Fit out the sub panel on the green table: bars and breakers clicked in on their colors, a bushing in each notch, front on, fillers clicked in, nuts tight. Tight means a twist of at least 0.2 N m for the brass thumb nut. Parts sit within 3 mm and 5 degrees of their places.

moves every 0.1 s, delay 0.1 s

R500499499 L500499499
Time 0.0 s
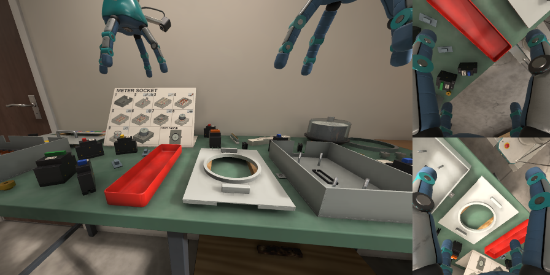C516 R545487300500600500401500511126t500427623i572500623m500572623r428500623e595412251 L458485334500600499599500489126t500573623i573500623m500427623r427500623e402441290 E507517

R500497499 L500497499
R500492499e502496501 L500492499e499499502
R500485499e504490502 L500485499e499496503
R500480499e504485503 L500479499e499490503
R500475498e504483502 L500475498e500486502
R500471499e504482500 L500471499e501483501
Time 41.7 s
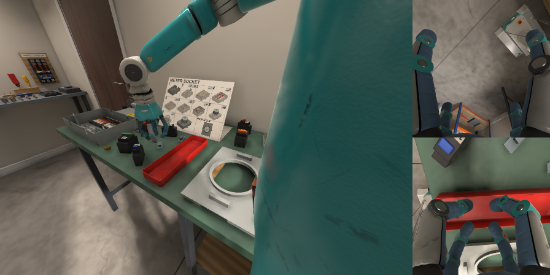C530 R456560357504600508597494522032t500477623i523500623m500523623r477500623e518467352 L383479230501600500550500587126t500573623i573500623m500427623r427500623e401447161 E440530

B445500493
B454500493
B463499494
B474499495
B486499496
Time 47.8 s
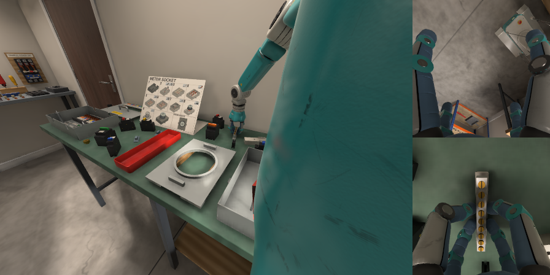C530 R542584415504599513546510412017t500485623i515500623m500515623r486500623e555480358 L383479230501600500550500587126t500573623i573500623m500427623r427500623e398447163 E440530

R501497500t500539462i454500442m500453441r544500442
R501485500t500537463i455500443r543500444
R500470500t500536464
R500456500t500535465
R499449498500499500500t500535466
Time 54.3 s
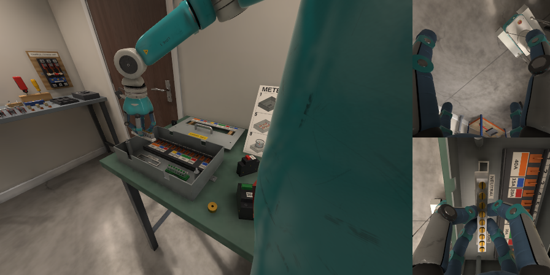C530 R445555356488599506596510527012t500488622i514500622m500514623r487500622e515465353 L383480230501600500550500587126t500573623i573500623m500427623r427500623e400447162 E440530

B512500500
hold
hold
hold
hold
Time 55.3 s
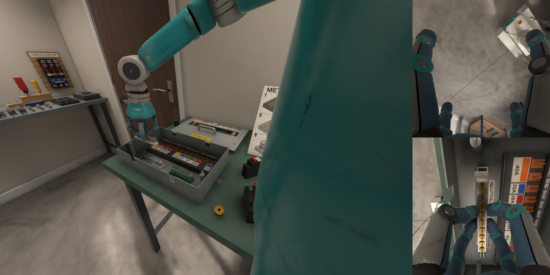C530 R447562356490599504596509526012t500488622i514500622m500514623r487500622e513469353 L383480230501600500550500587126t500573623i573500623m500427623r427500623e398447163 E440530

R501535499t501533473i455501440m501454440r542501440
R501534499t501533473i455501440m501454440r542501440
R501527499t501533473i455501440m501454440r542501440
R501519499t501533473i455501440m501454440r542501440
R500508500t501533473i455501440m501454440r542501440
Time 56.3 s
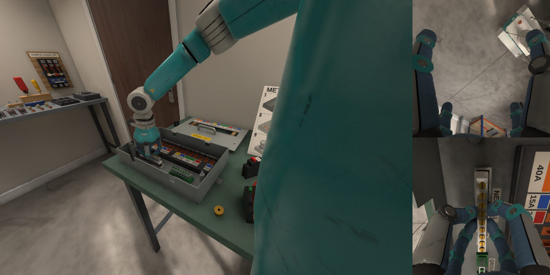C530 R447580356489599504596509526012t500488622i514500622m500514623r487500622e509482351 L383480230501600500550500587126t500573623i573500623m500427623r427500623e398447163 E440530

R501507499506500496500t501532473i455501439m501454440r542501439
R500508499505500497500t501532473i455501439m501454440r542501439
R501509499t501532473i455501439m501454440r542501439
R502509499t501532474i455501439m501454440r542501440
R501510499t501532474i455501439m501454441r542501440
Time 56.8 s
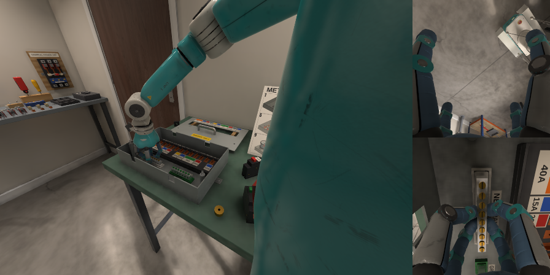C530 R447584356493599509596504526012t500488622i514500622m500514623r487500622e506484348 L383480230501600500550500587126t500573623i573500623m500427623r427500623e399447163 E440530

R501513499t501532474i455501439m501454441r542501439
R501517499t500536464i455500444m500454442r543500445
R501517499
hold
R501511499
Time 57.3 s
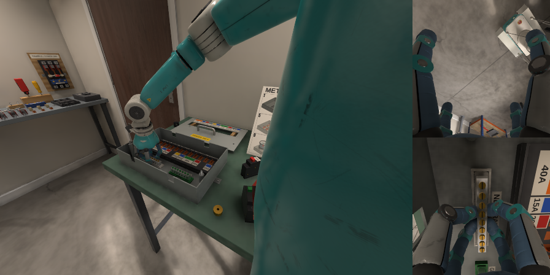C530 R446584357493599510596504526012t500489622i515500622m500514622r487500622e504485349 L383479230501600500550500587126t500573623i573500623m500427623r427500623e398447164 E440530

R501505499
R502500499
R502496499
hold
R501496499
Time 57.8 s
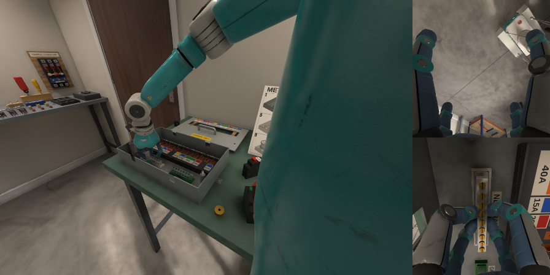C530 R447584356493599510596504526012t500489622i515500622m500514623r487500622e506484348 L383480230501600499550500587126t500573623i573500623m500427623r427500623e399447163 E440530

R501496499500500500500 L502498499
hold
hold
Rt500530475i459500461m500458459r539500461
R502496499t500512493i482500490m500482490r517500490
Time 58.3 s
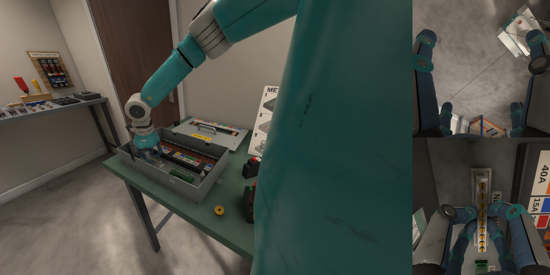C530 R447584356494599510596504526012t500489622i514500622m500514623r487500622e506484348 L383480230501600500550500587126t500573623i573500623m500427623r427500623e399447163 E440530

Rt500499500i501500500m500501500r499500500
Rt500498500i502500500m500502500r498500500
Rt500497500i503500500m500503500r496500500
Rt500497499i503500499m500504499r496500499
Rt500495500i505500500m500505500r494500500
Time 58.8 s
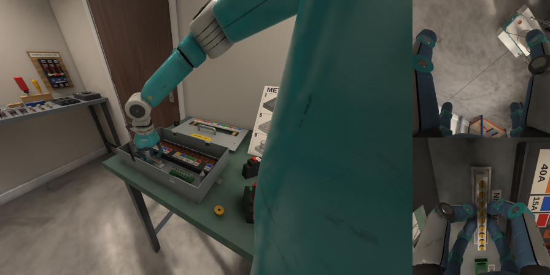C530 R447584356493599510596504526021t500484622i518500623m500518623r483500622e506484349 L383480230501600500550500587126t500573623i573500623m500427623r427500623e398447163 E440530

Rt500494501i505500500m500505500
Ri503500501m500503500
Rt500498501m500501500
hold
Rr500500501
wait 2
R501483500
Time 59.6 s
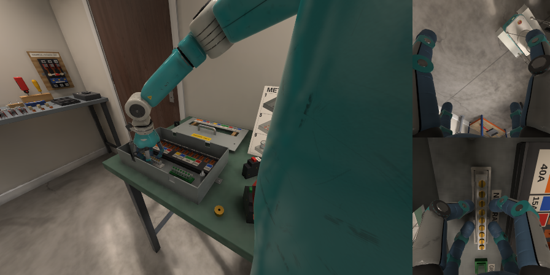C530 R447583356494599510596504526030t500479623i522500623m500522623r478500623e506484349 L383480230501600500550500587126t500573623i573500623m500427623r427500623e399447163 E440530

R501467500e504474506
R500453500e509467508
R504449501500501500500e514467509
R517459511499504500500e523471510
R532473521497508499500
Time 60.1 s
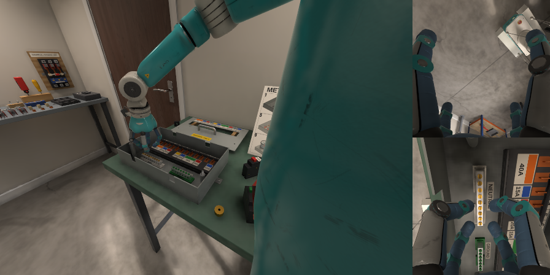C530 R448566356493599510597504526030t500479623i522500623m500522623r478500623e510471352 L383480230501600500550500587126t500573623i573500623m500427623r427500623e399447163 E440530

R542488528496511499500
R545495531496512499500
R547499532497512499500
R546499531497512498500
R546499531497512498500
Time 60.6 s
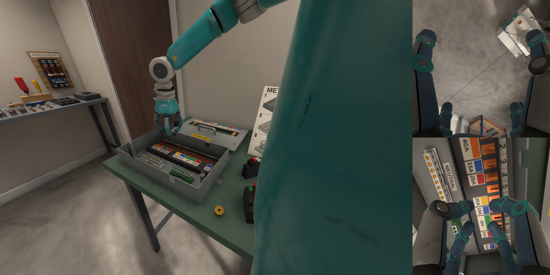C530 R471560372496600505600503504030t500479623i522500623m500522623r478500623e533464358 L383480230501600500550500587126t500573623i573500623m500427623r427500623e398447163 E440530

R544499530497511498500
R536499524497509499500
R526499517498506499500
R513498508499503499500
R504498503
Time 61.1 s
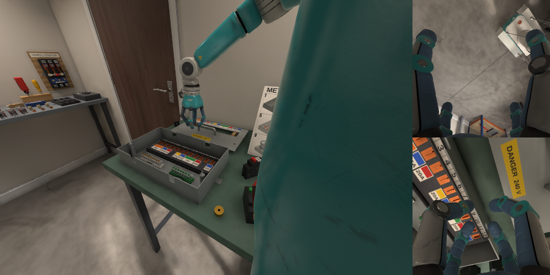C530 R490560385500600500599500488030t500479623i522500623m500522623r478500623e543464359 L383480230501600500550500587126t500573623i573500623m500427623r427500623e398447163 E440530

hold
hold
hold
hold
hold
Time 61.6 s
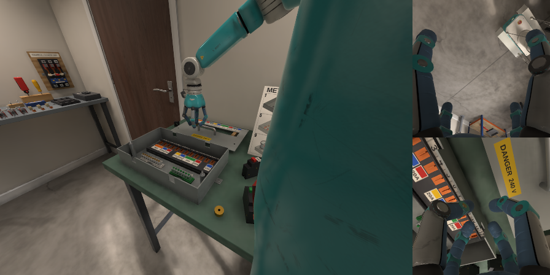C530 R490560385500600500599500488030t500479623i522500623m500522623r478500623e543464359 L383480230501600500550500587126t500573623i573500623m500427623r427500623e398447163 E440530

R500498499
hold
hold
hold
R499499500 B498500499
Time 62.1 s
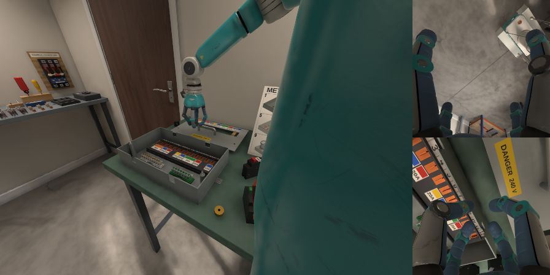C530 R490560385500600500599500488030t500479623i522500623m500522623r478500623e543464359 L383480230501600500550500587126t500573623i573500623m500427623r427500623e398447163 E440530

B491500499
L502498498 B481500499
B471500500
B462500501
B454500501
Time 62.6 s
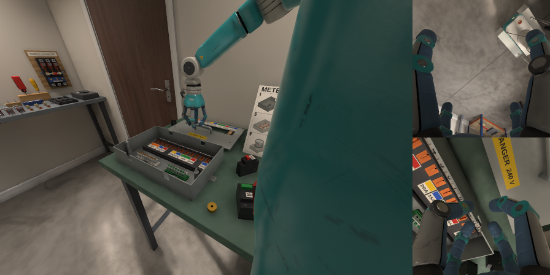C530 R490560385500600500599500488030t500479623i522500623m500522623r478500623e545464358 L383480230501600500550500587126t500573623i573500623m500427623r427500623e401447161 E440530

B446500501
B440500501
B436500501
B433500501
B431499501
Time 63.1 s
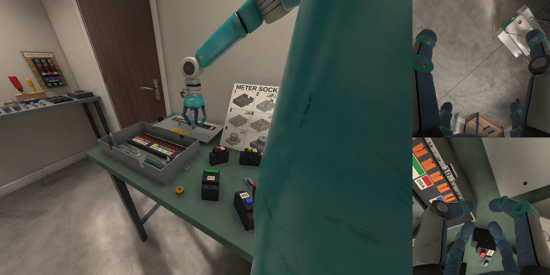C530 R489560385500600500599500488030t500479623i522500623m500522623r478500623e546464357 L383480230501600500550500587126t500573623i573500623m500427623r427500623e402447161 E440530

B432499501
B434500500
B437500499
B442500499
B449500499
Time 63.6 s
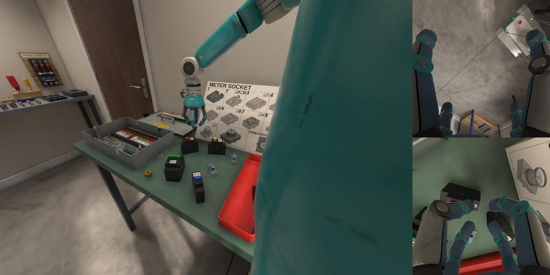C530 R489560385500600500599500488030t500479623i522500623m500522623r478500623e545464358 L383480230501600500550500587126t500573623i573500623m500427623r427500623e401447161 E440530

B457500499
B465500499
B475500499
R500499500 B486500499
hold
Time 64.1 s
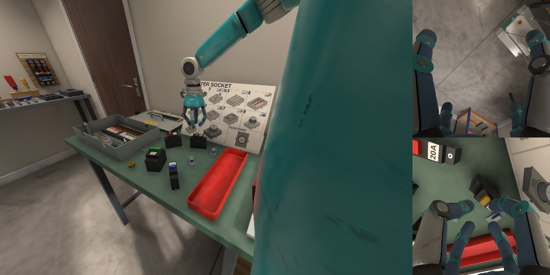C530 R489560385499600500599501488030t500479623i522500623m500522623r478500623e542464359 L383479230501600500550500587126t500573623i573500623m500427623r427500623e398447163 E440530

hold
hold
hold
hold
hold
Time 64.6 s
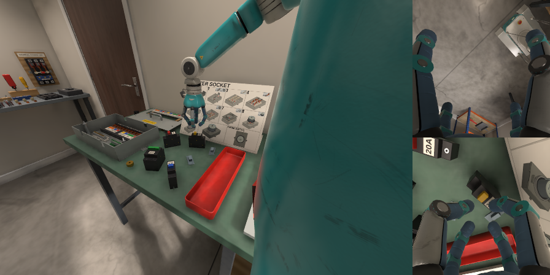C530 R489560385500600500599500488030t500479623i522500623m500522623r478500623e543464359 L383480230501600500550500587126t500573623i573500623m500427623r427500623e398447163 E440530

hold
hold
hold
hold
R506503501500499500500t500493500i506500500m500506500r494500500
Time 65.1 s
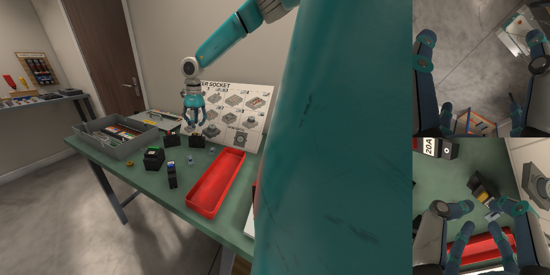C530 R489560385500600500599500488030t500479623i522500623m500522623r478500623e543464359 L383480230501600500550500587126t500573623i573500623m500427623r427500623e398447163 E440530

R509507503500498500500t500485500i514500500m500514500r485500500
R508506503
hold
hold
hold
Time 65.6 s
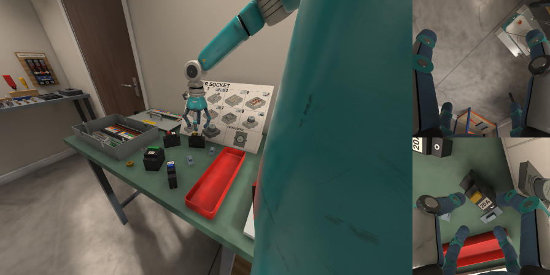C530 R492562386500600500599500489057t500464623i535500623m500535623r465500624e544465359 L383480230501600500550500587126t500573623i573500623m500427623r427500623e398447163 E440530

R499507501
R497516502
R498521501
R499519500
R501517499
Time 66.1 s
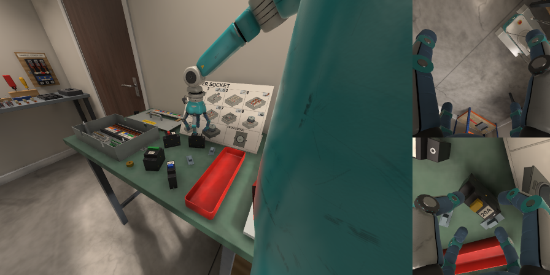C530 R491569387500600500599500489059t500464623i536500623m500536623r464500624e540471359 L383480230501600500550500587126t500573623i573500623m500427623r427500623e399447163 E440530

R501514499
R501508499
hold
hold
hold
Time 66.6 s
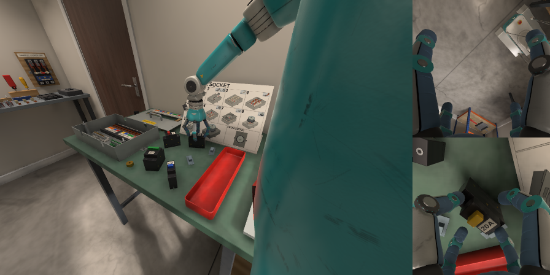C530 R491574386500600500599500490059t500464623i536500623m500536623r464500624e539474359 L383480230501600500550500587126t500573623i573500623m500427623r427500623e398447163 E440530

hold
hold
hold
R501498500
hold
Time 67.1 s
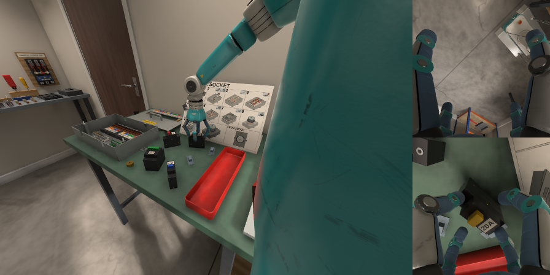C530 R491574386500600500599500490059t500464623i536500623m500536623r464500624e539474359 L383480230501600500550500587126t500573623i573500623m500427623r427500623e398447163 E440530

hold
hold
Rt500505500i495500500m500495500r506500500
hold
Rt500505500i495500500
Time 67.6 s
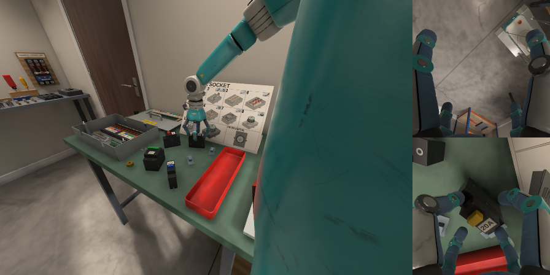C530 R491574387500600500599500490055t500466623i534500623m500534623r465500624e539473359 L383480230501600500550500587126t500573623i573500623m500427623r427500623e398447163 E440530

Rt500506500i494500500m500495500r506500500
Rt500505500i495500500m500495500r506500500
Rt500503500i494500500r506500500
Rt500499500i494500500m500501500r506500500
Ri494500500r506500500
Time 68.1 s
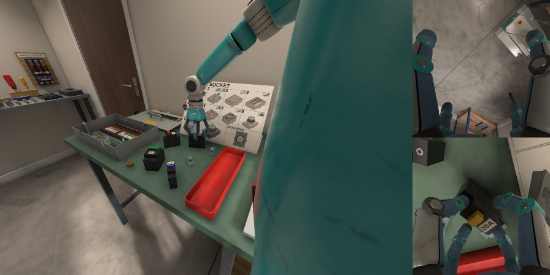C530 R491574387500600500599500490045t500471624i527500623m500530623r474500624e539473359 L383480230501600500550500587126t500573623i573500623m500427623r427500623e398447163 E440530

Ri494500500r506500500
Ri494500500r506500500
Ri494500500r506500500
Ri494500500r506500500
Ri494500500r507500500
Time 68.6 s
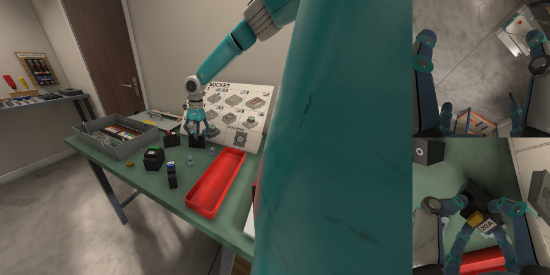C530 R491574387500600500599500490048t500470624i519500624m500531623r481500624e539473359 L383480230501600500550500587126t500573623i573500623m500427623r427500623e398447163 E440530

Ri496500499r502500499
Rt500519492i476500485m500475489r525500484
Rt500534480i459500462m500456470r542500461
Rt500536476i457500455m500454465r544500454
Rt500531482i460500464m500459473r540500463
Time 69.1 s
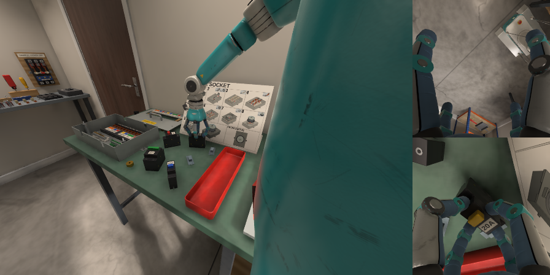C530 R491574387500600500599500490042t500473623i516500623m500528622r484500623e539474359 L383480230501600500550500587126t500573623i573500623m500427623r427500623e398447163 E440530

R501490499i461500465
R501476500
R500460500
R499448499t500532480i459500461m500457470r542500460
R495448496500506500500t500535476i457500454m500454463r544500453
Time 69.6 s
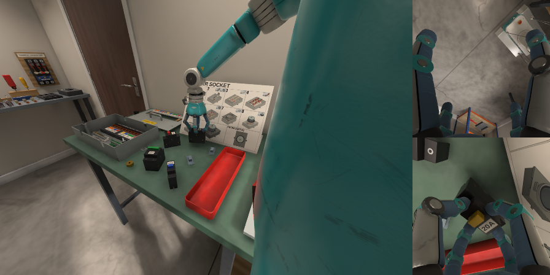C530 R491563386500600500599500489041t500473622i515500622m500528622r484500623e544465359 L383480230501600500550500587126t500573623i573500623m500427623r427500623e398447163 E440530

R488458493500518500500t500538472i455500448m500452457r545500446
R482471491500532500500t500539470i455500444m500451454r546500443e492487499
R478482490499545500500e484491499
R475490488499552500500e480495499
R474495487499555499500e477500499
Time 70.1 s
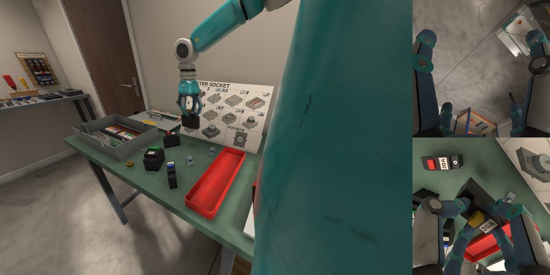C530 R482546383500600500580500440040t500474622i515500622m500527621r485500622e540458358 L383480230501600500550500587126t500573623i573500623m500427623r427500623e398447163 E440530

R472497486500556500500e475499498
R472498486500556500500e474499497
R472497487500554500500e474499496
R473497487499553500500e474499495
R477498489499546500500
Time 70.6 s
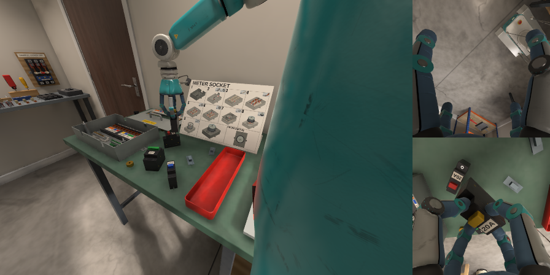C530 R467546376500600500491500400040t500474622i515500622m500527621r485500622e526457356 L383480230501600500550500587126t500573623i573500623m500427623r427500623e399447163 E440530

R484498492500533500500
R491498495500519500500
R497497498500508500500
R500498499
hold
